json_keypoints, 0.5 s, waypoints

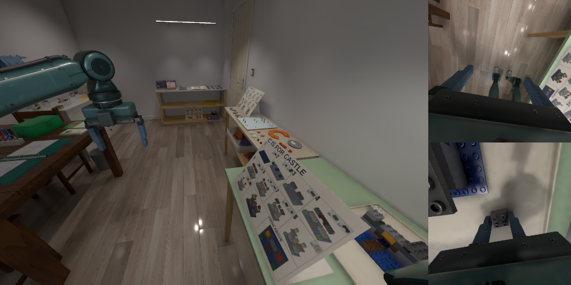R 101 -697 23, 1 0 -100, 5 -100 0, 36. L 533 184 345, 0 0 -100, 0 -100 0, 110. Base. Camera 118 -17 569, 85 -16 -51, -19 -98 0
{"right": {"points": [99.8, -696.2, 143.2, 99.2, -668.6, 23.1, 101.9, -724.6, 23.3]}, "left": {"points": [533.2, 183.7, 465.0, 533.2, 118.7, 345.0, 533.2, 248.7, 345.0]}, "base": [0.0, 0.0, 0.000]}

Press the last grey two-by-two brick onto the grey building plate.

{"right": {"points": [100.0, -695.8, 147.3, 100.2, -686.3, 27.2, 101.1, -706.8, 27.3]}, "base": [-0.1, 0.0, 0.000]}
